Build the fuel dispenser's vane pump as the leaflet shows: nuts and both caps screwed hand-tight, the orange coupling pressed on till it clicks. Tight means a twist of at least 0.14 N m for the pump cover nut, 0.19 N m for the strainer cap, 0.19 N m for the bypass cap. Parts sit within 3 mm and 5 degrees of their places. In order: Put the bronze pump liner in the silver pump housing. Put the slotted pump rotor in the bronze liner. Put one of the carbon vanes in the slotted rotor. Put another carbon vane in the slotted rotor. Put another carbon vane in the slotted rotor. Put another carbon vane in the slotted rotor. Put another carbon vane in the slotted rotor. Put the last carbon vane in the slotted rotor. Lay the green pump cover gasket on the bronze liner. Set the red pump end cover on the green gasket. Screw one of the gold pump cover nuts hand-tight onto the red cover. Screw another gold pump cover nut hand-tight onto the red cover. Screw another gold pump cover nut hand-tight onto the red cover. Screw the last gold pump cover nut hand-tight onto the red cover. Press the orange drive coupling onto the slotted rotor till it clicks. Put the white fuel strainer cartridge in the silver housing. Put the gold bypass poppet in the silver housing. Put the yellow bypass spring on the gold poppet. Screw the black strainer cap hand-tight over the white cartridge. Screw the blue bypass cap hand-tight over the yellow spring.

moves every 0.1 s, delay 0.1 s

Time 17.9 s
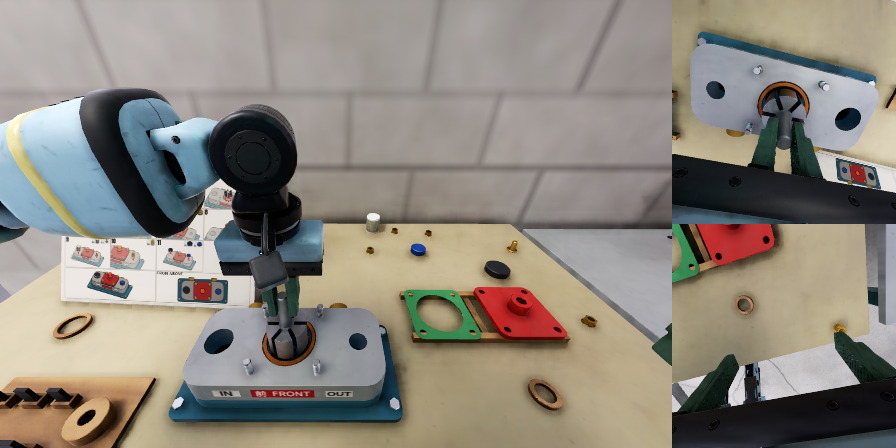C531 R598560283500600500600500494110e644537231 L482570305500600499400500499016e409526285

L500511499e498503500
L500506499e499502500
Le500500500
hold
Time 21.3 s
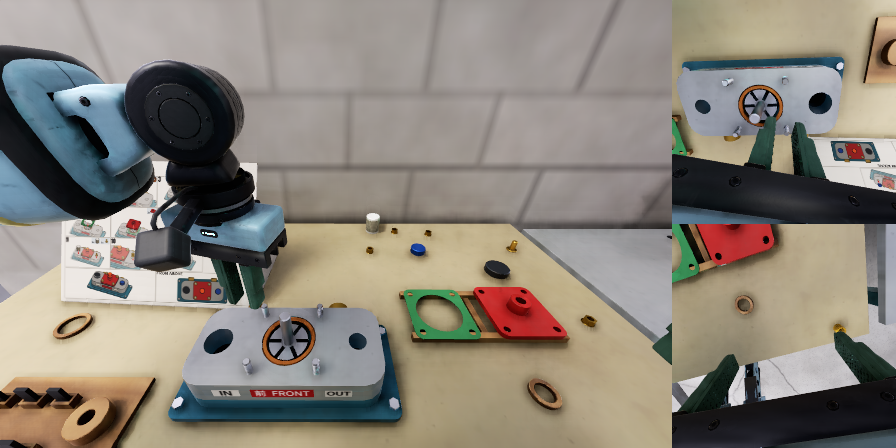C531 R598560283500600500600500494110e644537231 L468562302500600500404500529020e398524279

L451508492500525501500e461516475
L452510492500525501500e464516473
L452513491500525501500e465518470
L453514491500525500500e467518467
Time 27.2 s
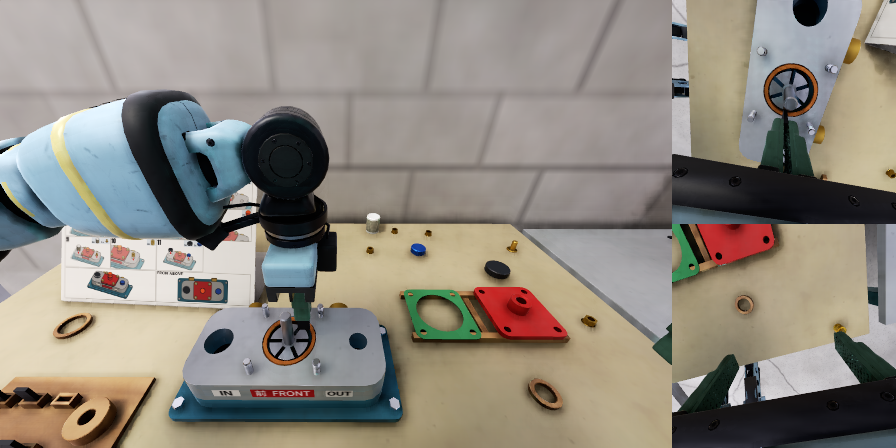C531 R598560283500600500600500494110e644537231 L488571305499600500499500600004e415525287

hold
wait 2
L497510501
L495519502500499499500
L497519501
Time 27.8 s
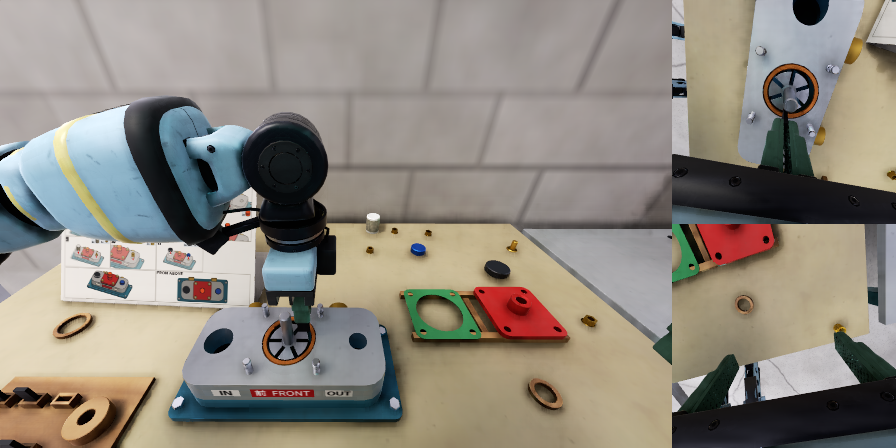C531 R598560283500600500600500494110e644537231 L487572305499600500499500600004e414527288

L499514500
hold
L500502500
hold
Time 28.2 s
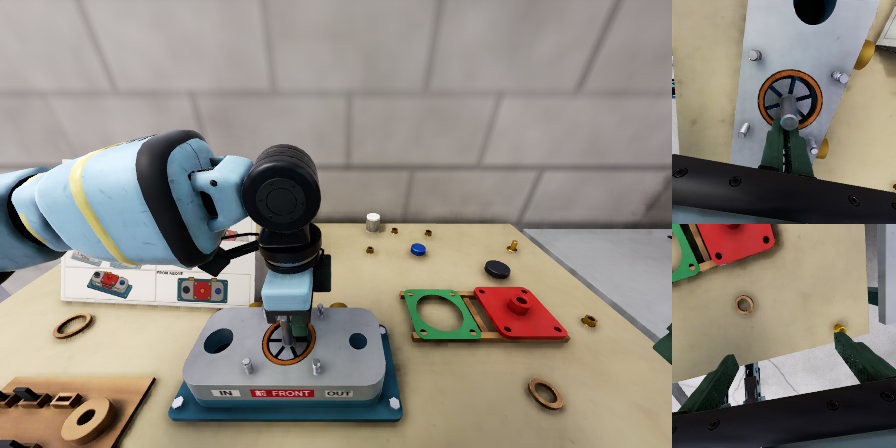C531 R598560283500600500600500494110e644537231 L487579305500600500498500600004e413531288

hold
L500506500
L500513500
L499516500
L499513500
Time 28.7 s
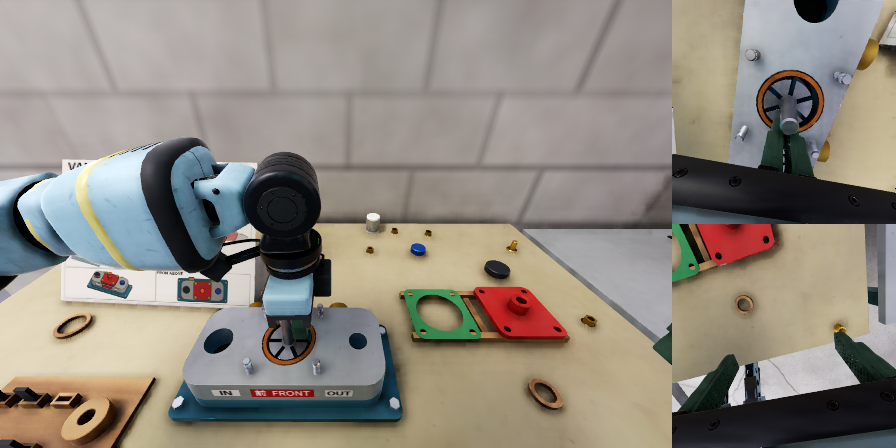C531 R598560283500600500600500494110e644537231 L487582305500600500498500600004e413532288

L499508500
L500503500500500500510
hold
hold
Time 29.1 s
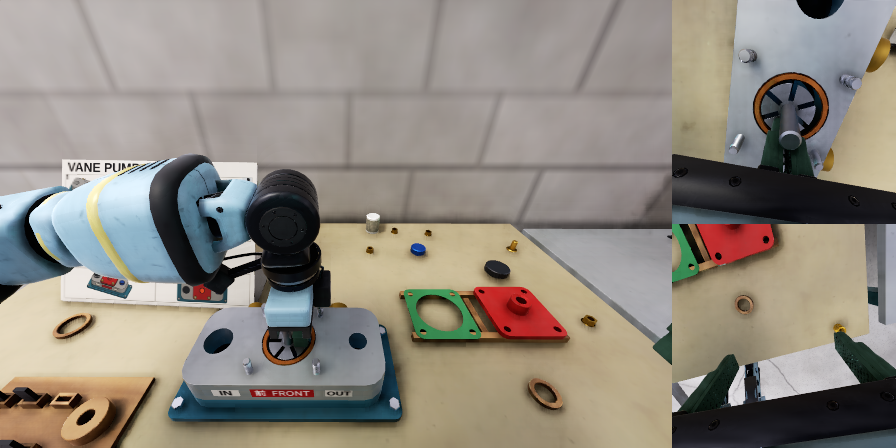C531 R598560283500600500600500494110e644537231 L486585305500600500498500600008e412534289

hold
hold
hold
L500494500
L499487500500500500506
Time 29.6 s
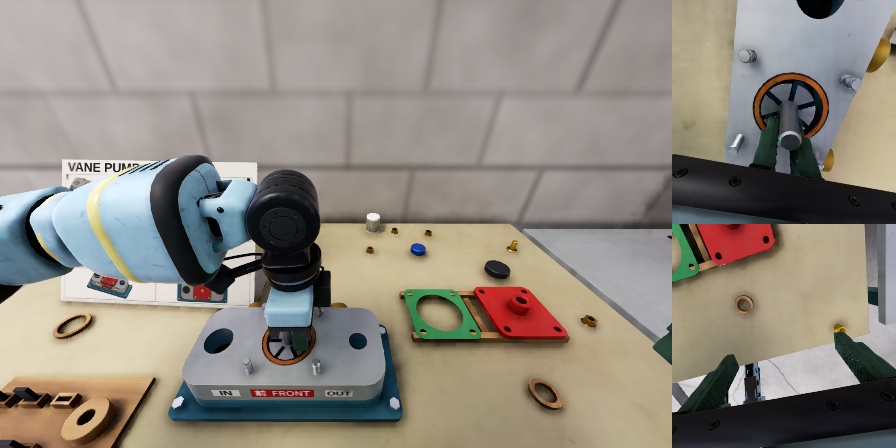C531 R598560283500600500600500494110e644537231 L486585305500600500498500600014e412534289

L499477500e500486497
L497469500e501482496
L495465500e499482495
L492464500e497482494
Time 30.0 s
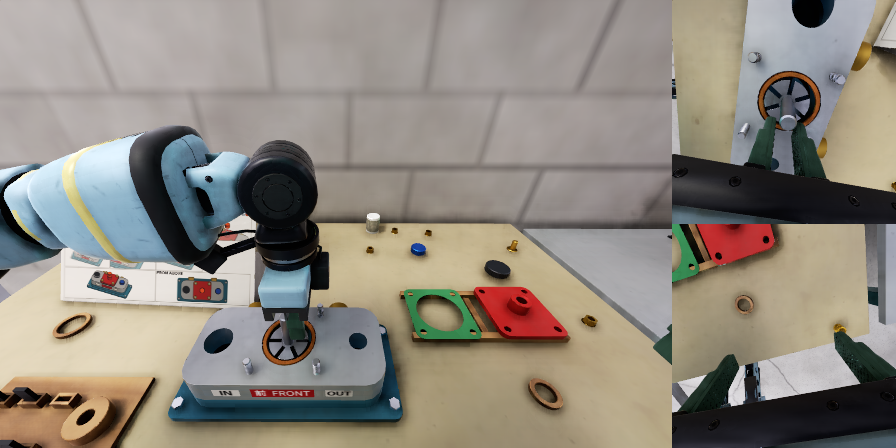C531 R598560283500600500600500494110e644537231 L486576305500600500498500600020e412529287

L488464500e494484493
L484466500e492485492
L480470500e487487490
L476472500
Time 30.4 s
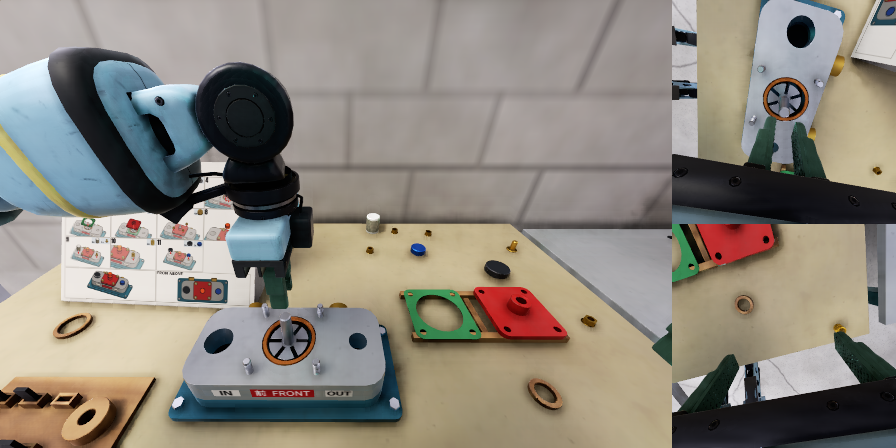C531 R598560283500600500600500494110e644537231 L481560305500600500498500600020e409522284

L471476499
L468480498500501501500
L466486497
L465490496
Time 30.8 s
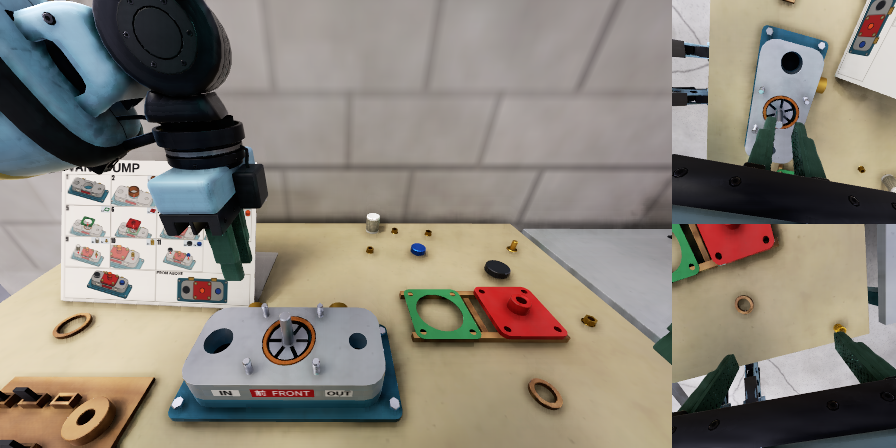C531 R598560283500600500600500494110e644537231 L468549304500600500499500600020e401519279

L463494494e471502482
L463498493e471502480
L463501491
L464505490
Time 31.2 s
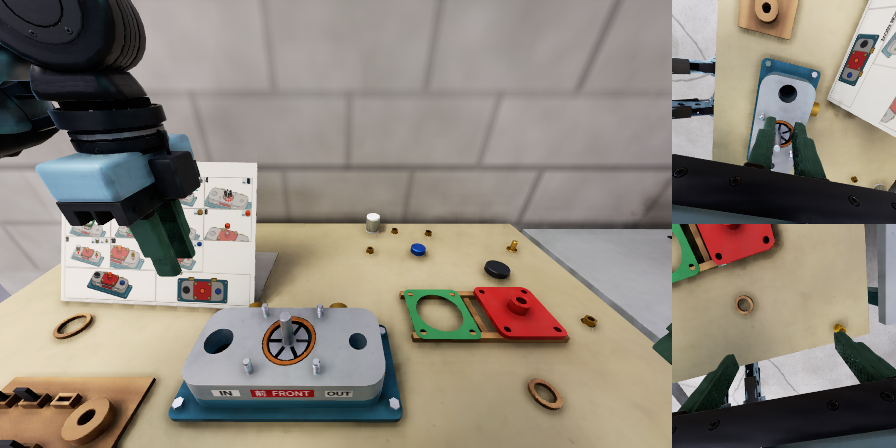C531 R598560283500600500600500494110e644537231 L452547302500600500499500600020e389520271

L465508489
L466509488
L467511487
L467514486500500500500
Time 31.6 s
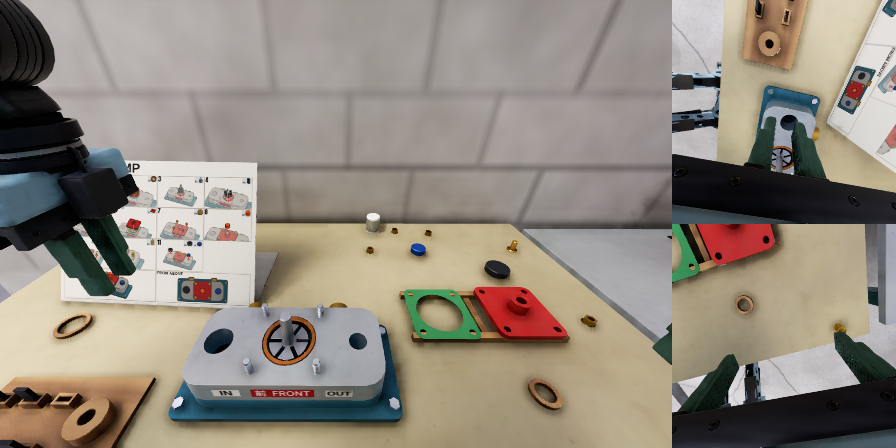C531 R598560283500600500600500494110e644537231 L437550297500600500499500600020e377526262

L469516485
L470517485
L472518485e479513468
L473520485
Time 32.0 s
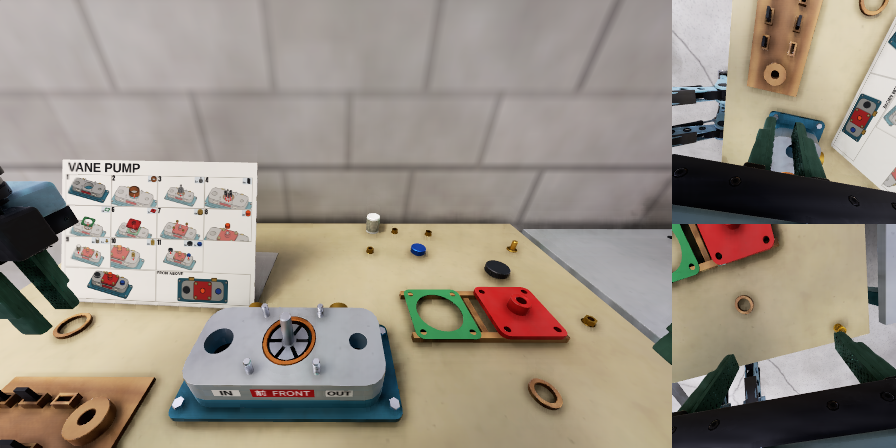C531 R598560283500600500600500494110e644537231 L423557290500600500499500600020e366533250

L475522484
L476524484
L478527485
L480528486
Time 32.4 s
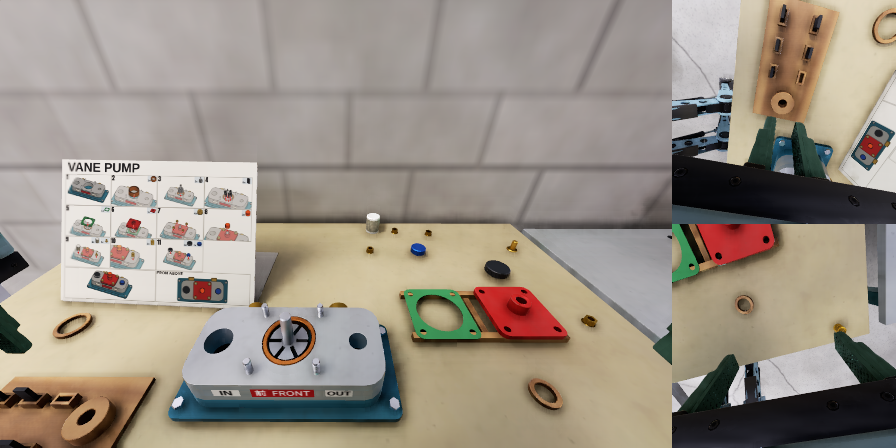C531 R598560283500600500600500494110e644537231 L412566283500600500499500600020e359539236

L482531487
L486532489
L491530492
L495526496
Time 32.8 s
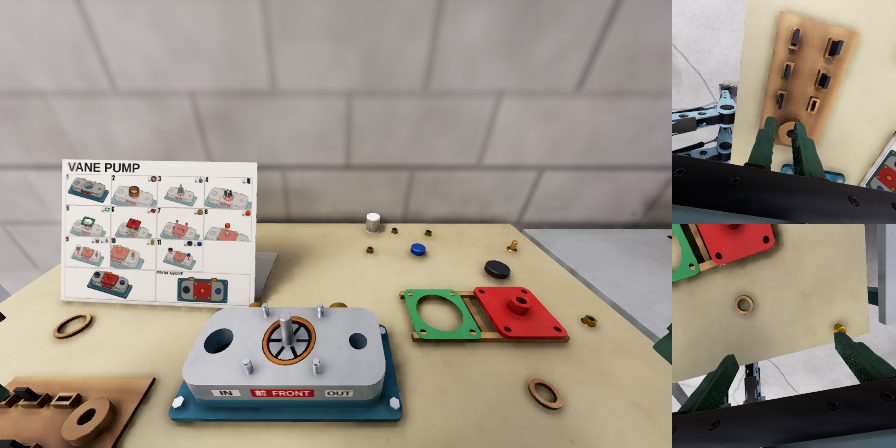C531 R598560283500600500600500494110e644537231 L404580277500600500499500600020e355545222

L498515498
L499504499
hold
hold
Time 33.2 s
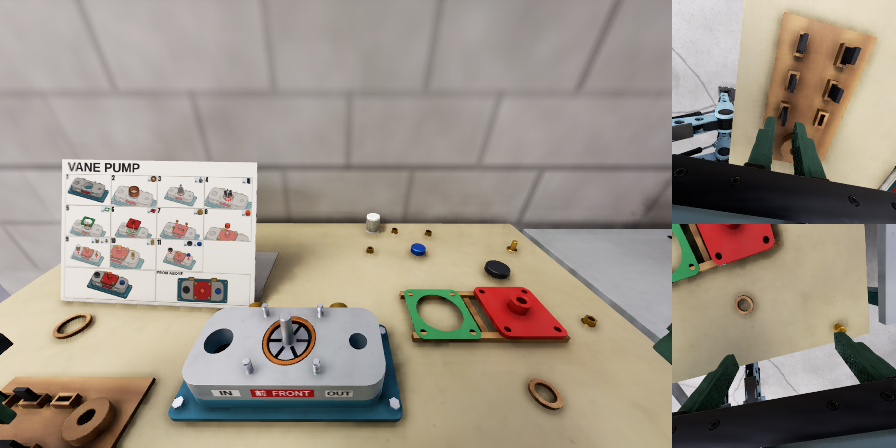C531 R598560283500600500600500494110e644537231 L403587275500600500499500600020e355547218

L500507501501501500500
L500514501
L500516500
L500513500
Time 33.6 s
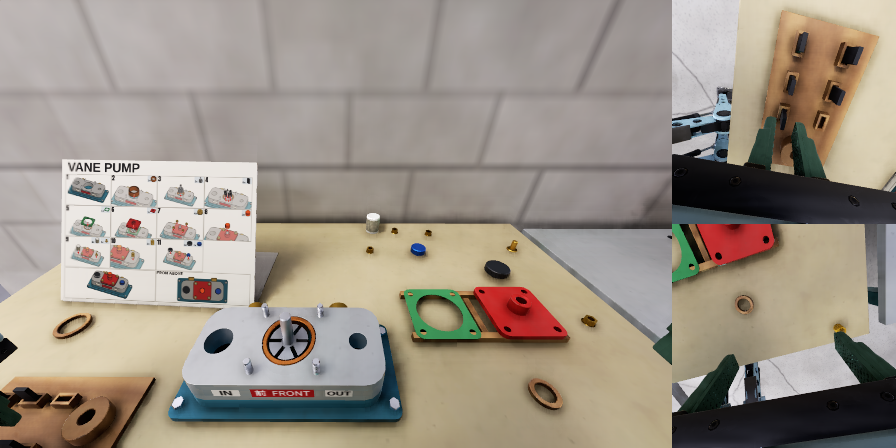C531 R598560283500600500600500494110e644537231 L403590276500600500500500600020e355547218

L501508500
hold
L500500500
L500500500500500500480
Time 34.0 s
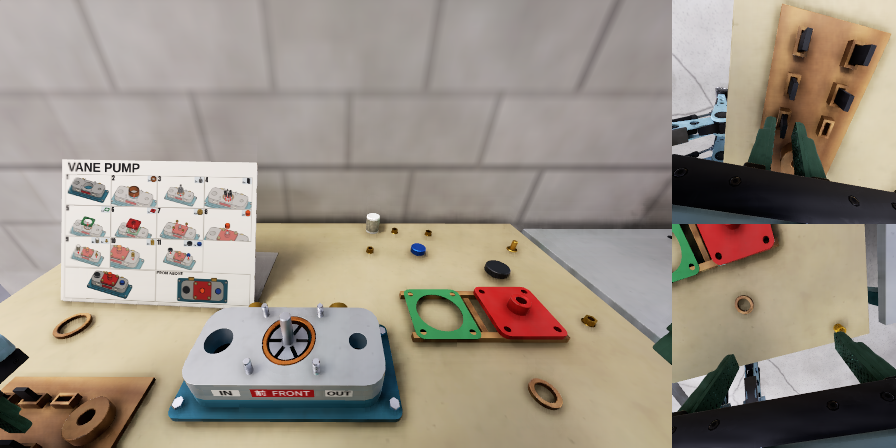C531 R598560283500600500600500494110e644537231 L403594276500600500500500600020e355548217

hold
L500500500
hold
hold
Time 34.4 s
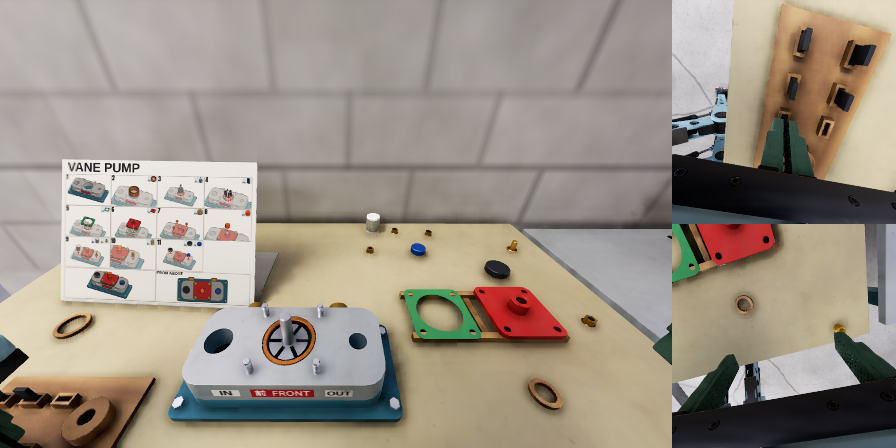C531 R598560283500600500600500494110e644537231 L403594276500600501500499600004e355548217

hold
L500493500
L500486500
L500481500
L502478501
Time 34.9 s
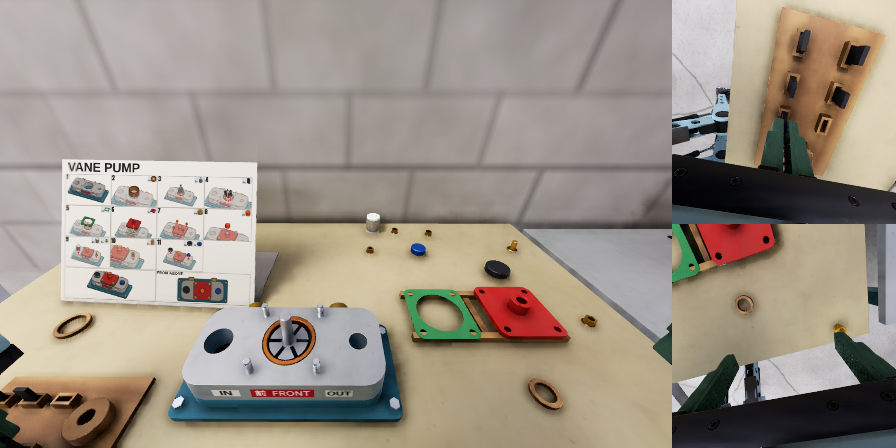C531 R598560283500600500600500494110e644537231 L403591276500600501500499600004e355547217

L511475504
L522474508
Re500500499 L533478513e509486542
L541483517e514483548
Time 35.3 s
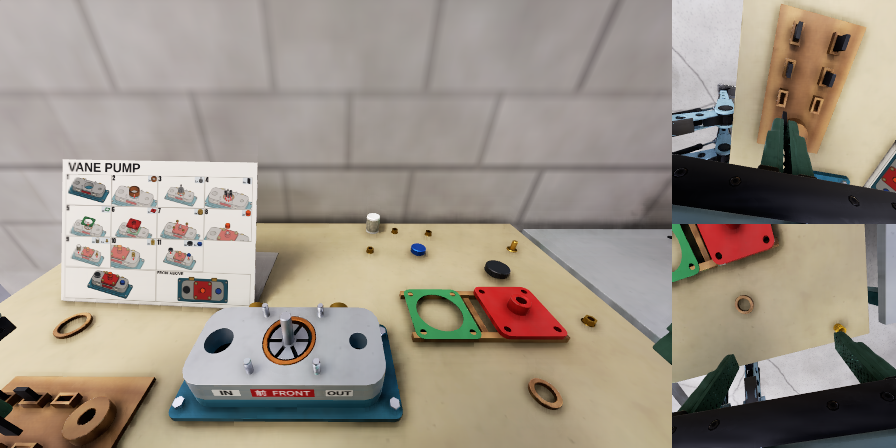C531 R598560283500600500600500494110e644537231 L408580278500600501500499600004e356545225

L545487518
L547490517
L547492518
L547493518
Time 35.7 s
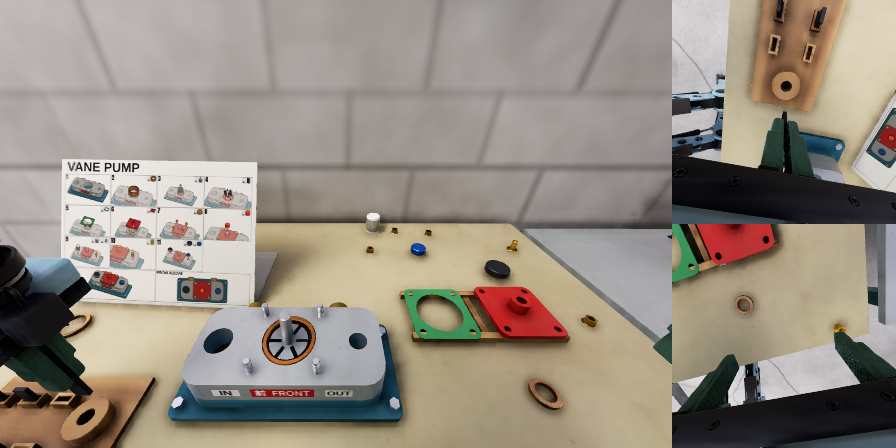C531 R598560283500600500600500494110e644537231 L427573285499600500500500600004e364538247

L546494518e532487541
L547495518500499499500e535484537
L547496518
L547497518500500500500
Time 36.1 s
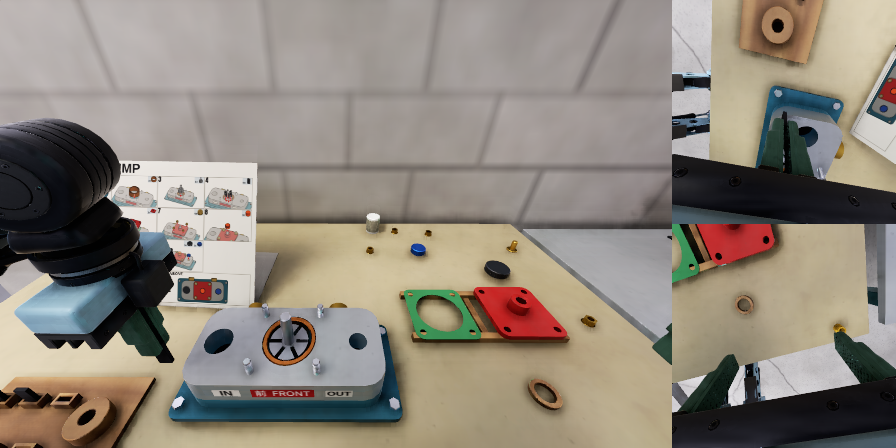C531 R598560283500600500600500494110e644537231 L447571294500600500500500600004e378532266

L546498518
L544500517
L535502514
L526503510
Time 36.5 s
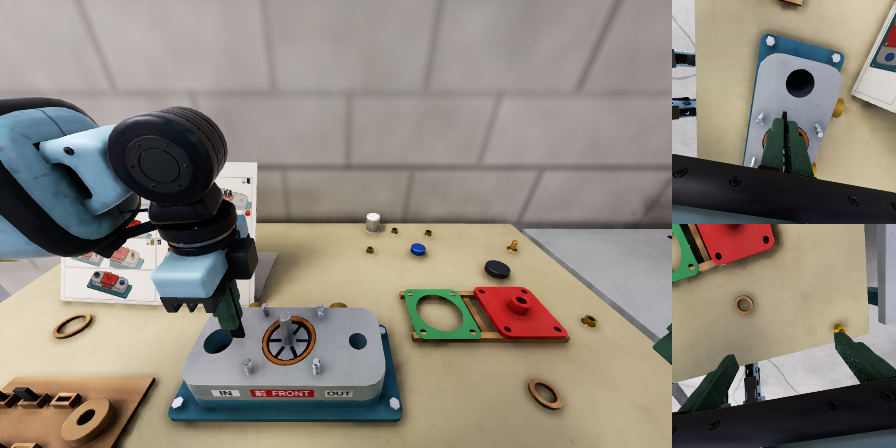C531 R598560283500600500600500494110e644537231 L467570302499600500500500600004e396529280

L513503505
L504501501
hold
hold
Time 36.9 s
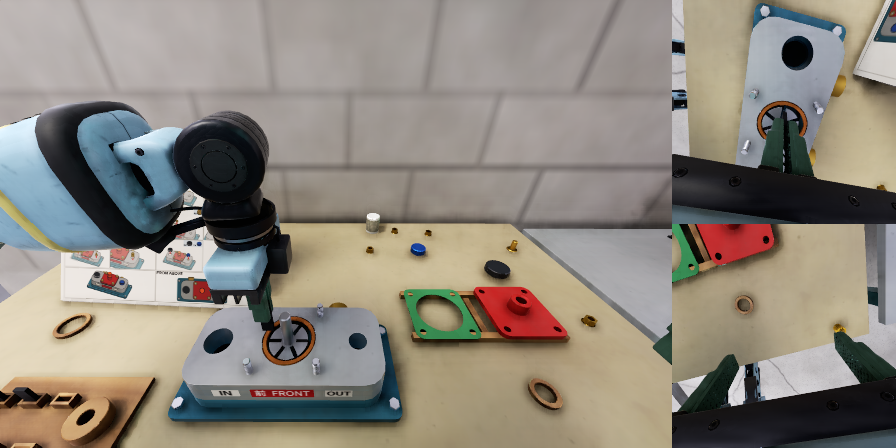C531 R598560283500600500600500494110e644537231 L475571305499600500499500600004e403529284

L501510501500499499500e499502500
L502520501500498499500e500505501
L501520500e498508501
L500514500
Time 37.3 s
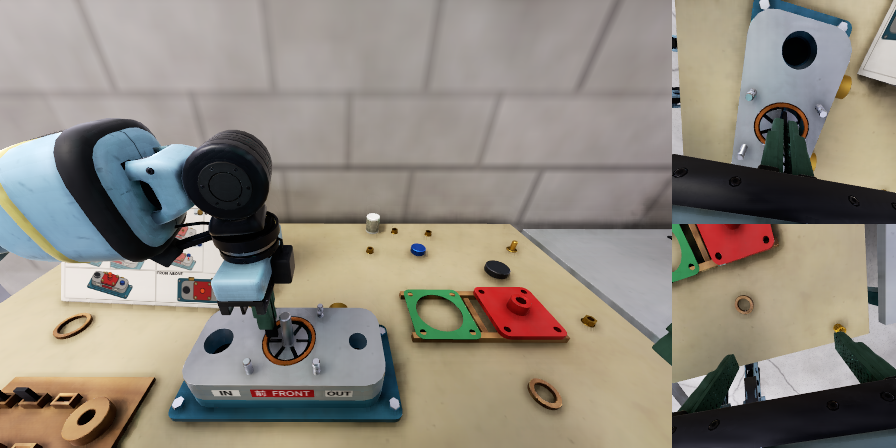C531 R598560283500600500600500494110e644537231 L475576305500600500498500600004e403530284

L500506500
L500502500
hold
L500500500
L500501500
L500506500
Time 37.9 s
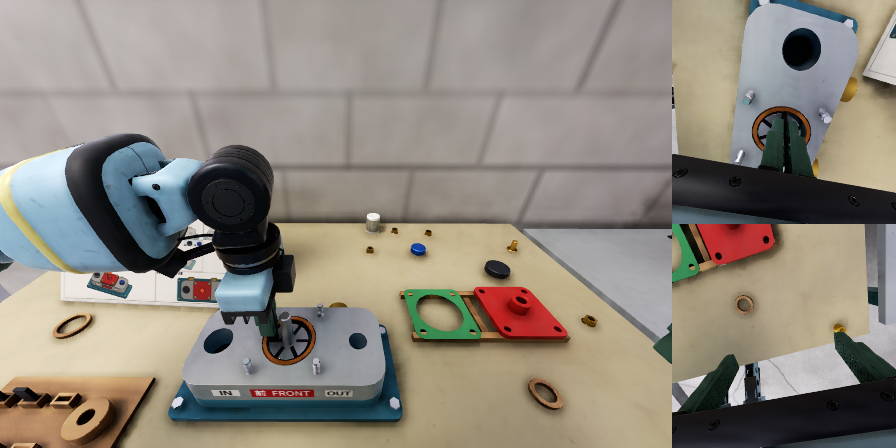C531 R598560283500600500600500494110e644537231 L475579305500600500498500600004e402532284

L501512500
L501514500
L501513500
L500508500
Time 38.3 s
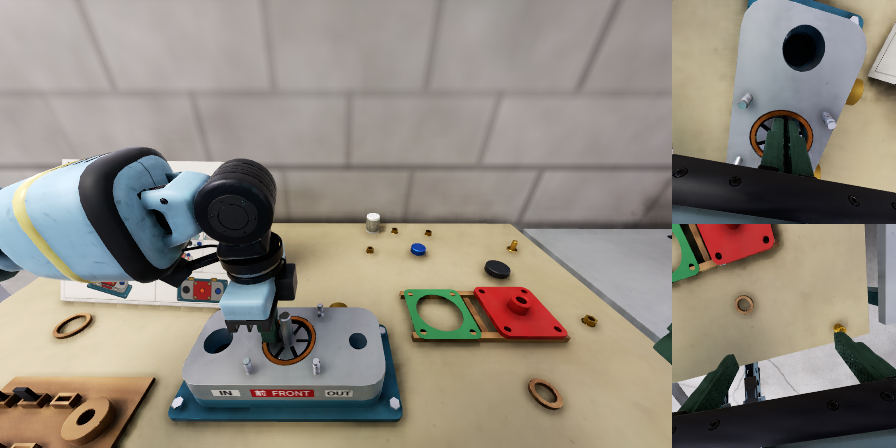C531 R598560283500600500600500494110e644537231 L475583305500600500498500600004e402535285

L500503500500500500510
hold
hold
hold
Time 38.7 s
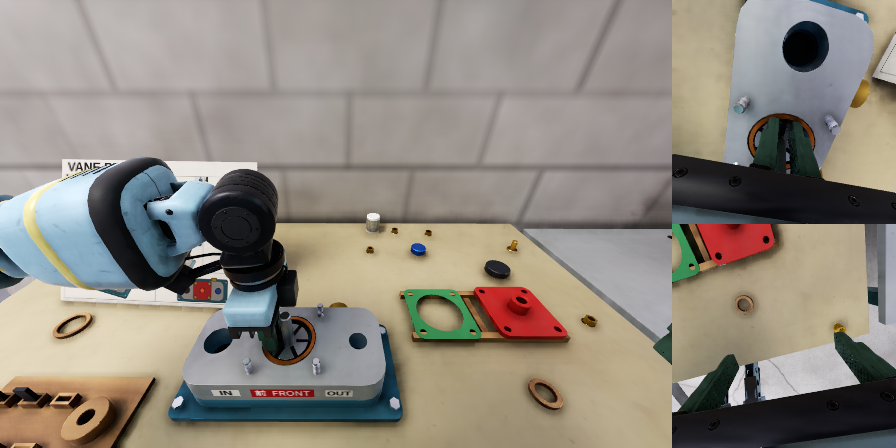C531 R598560283500600500600500494110e644537231 L476585305500600500498500600014e402536285

hold
hold
L500494500
L498488500500500500506
L486484498
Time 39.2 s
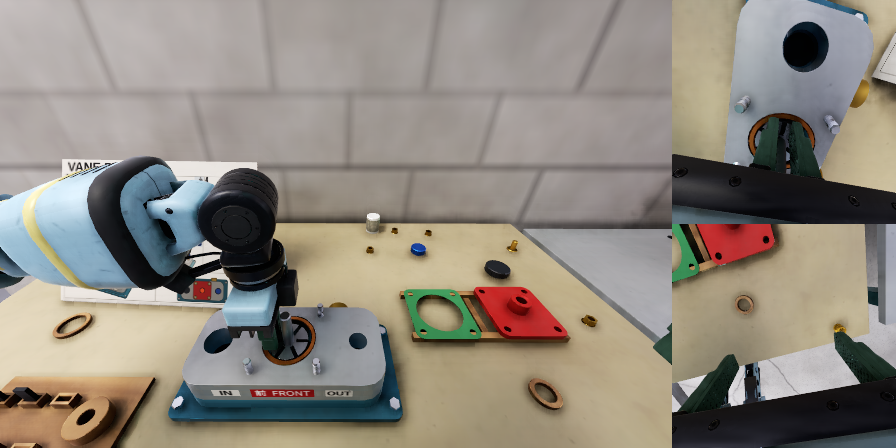C531 R598560283500600500600500494110e644537231 L475584305500600500498500600014e402535285

L471483495
L457488493e465496478
L449494491e458499471
L446499491
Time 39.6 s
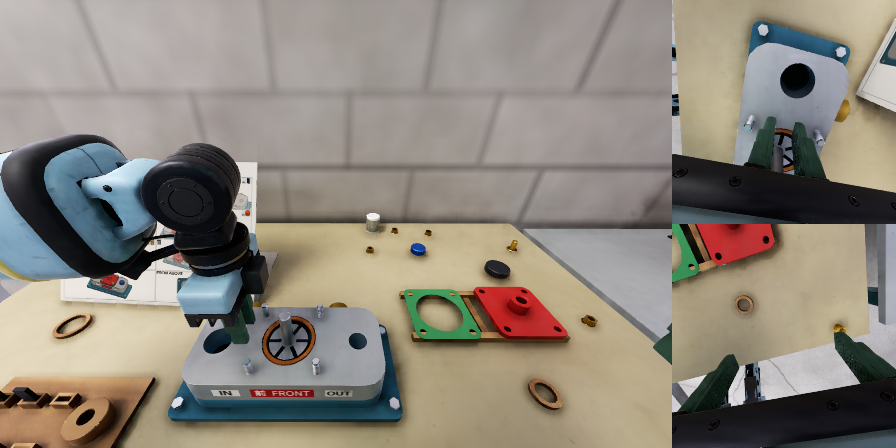C531 R598560283500600500600500494110e644537231 L464578303500600500498500600020e392533279

L446502491
L446504491500501501500
L447504491
L446505491e469509458
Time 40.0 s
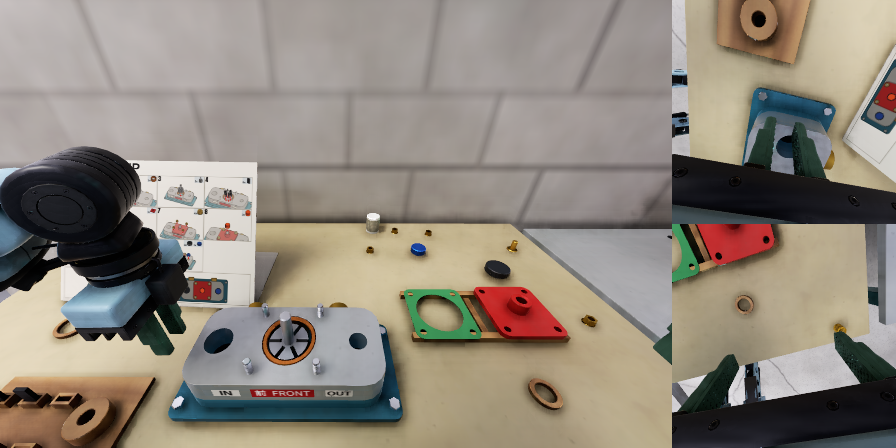C531 R598560283500600500600500494110e644537231 L440578298500600500498500600020e374537263

L447506491e473508457
L447507491e476509456
L447509491
L447510492
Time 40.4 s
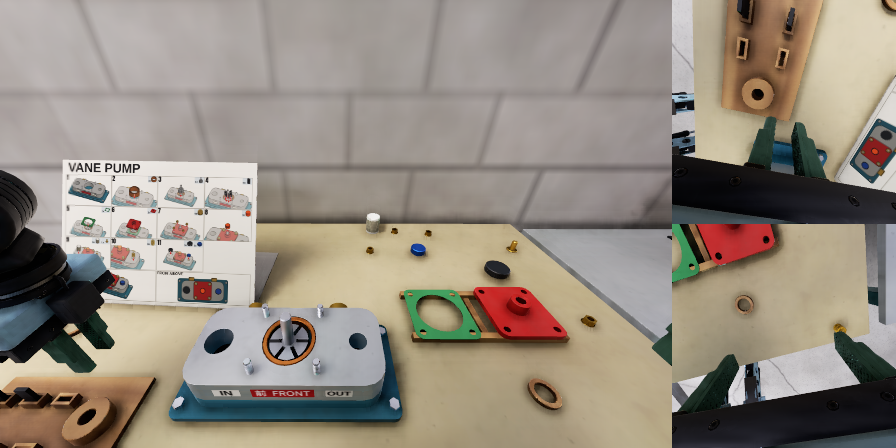C531 R598560283500600500600500494110e644537231 L417581294500600500499500600020e362542244

L449510492
L459510493
L471510495
L485506498
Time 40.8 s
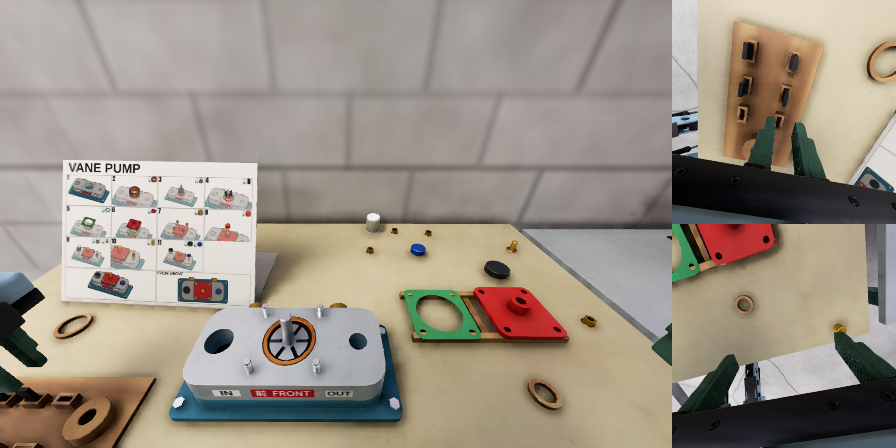C531 R598560283500600500600500494110e644537231 L396586290500600500499500600020e356546227

hold
L500500500
L501500500500501500500
L500500500
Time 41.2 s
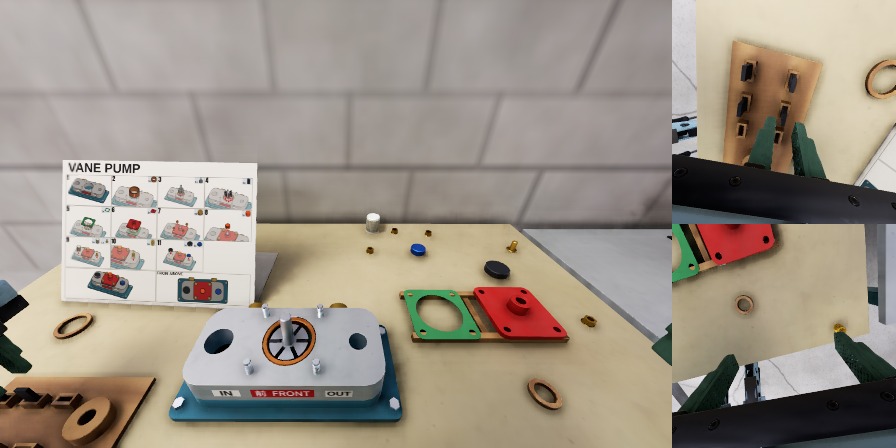C531 R598560283500600500600500494110e644537231 L392587290500600500499500600020e356546224

hold
L500501500
L501507500
L501513500500501501500
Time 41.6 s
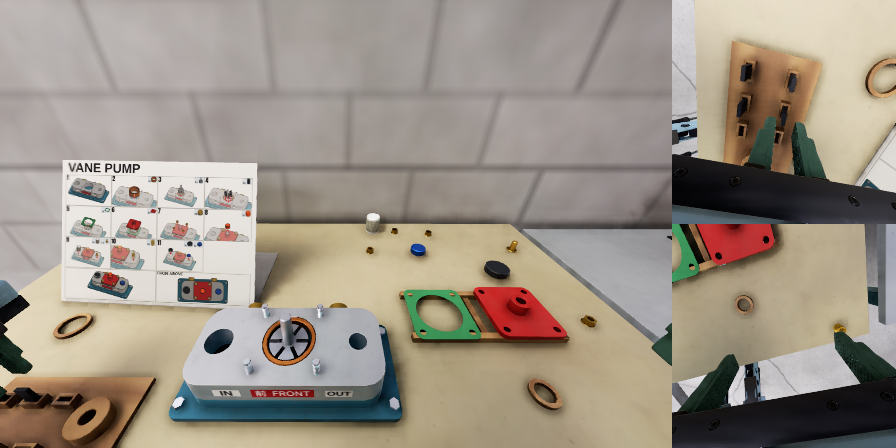C531 R598560283500600500600500494110e644537231 L392588290500600500500500600020e356547224

L501515500
L501513500
L500508500
hold
